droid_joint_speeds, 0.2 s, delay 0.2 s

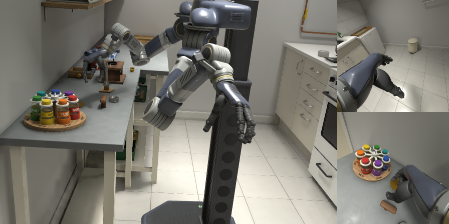R joints 27 58 -69 107 38 -82 62, 487 3 135, -3 31 -95, 99 12 1, 24, tips 15 20 125, 15 73 126, 7 44 74, -10 40 66, -22 39 60. L joints 51 43 49 119 -30 -93 13, 63 646 185, 24 34 -91, 64 -76 -12, 96, tips 15 12 123, 21 -106 124, 4 -106 125, -13 -107 122, -28 -104 102. Torso joints 589. Base. Camera 289 1512 546, -8 -94 -34, -100 6 7

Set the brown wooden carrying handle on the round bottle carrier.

[0.33, -0.36, -0.59, 0.15, -0.61, 0.10, 0.22, 0.76, 0.000, 0.000, 0.000, 0.000, 0.000, 0.000, 0.000, 0.000, 0.000, 0.000, 0.000, 0.000, 0.000, 0.000, 0.000, 0.00, 0.00, 0.00, 0.00, -0.01, 0.00, 0.00, 0.00, 0.000, 0.000, 0.000, 0.000, 0.000, 0.000, 0.000, 0.000, 0.000, 0.000, 0.000, 0.000, 0.000, 0.000, 0.000, -0.001, 0.000, 0.000, 0.00]
